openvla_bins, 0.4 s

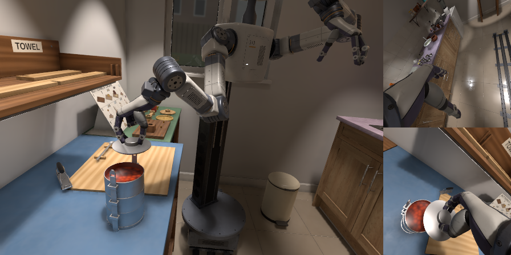R -177 34 612, -7 94 34, -98 -13 16, 34, tips 15 20 124, 24 69 125, 6 69 124, -10 43 56, -22 42 51. L 499 -232 708, -8 94 34, -56 -32 76, 96, tips 15 12 123, 21 -106 124, 4 -106 125, -13 -107 122, -28 -104 102. Base. Camera 495, 8 -94 -34

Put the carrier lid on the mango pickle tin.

121 136 104 128 128 128 49 128 128 128 128 128 128 128 128 128 128 128 128 128 128 128 128 128 128 128 128 128 255 128 128 128 128 128 128 128 128 128 128 128 128 128 128 128 128 128 128
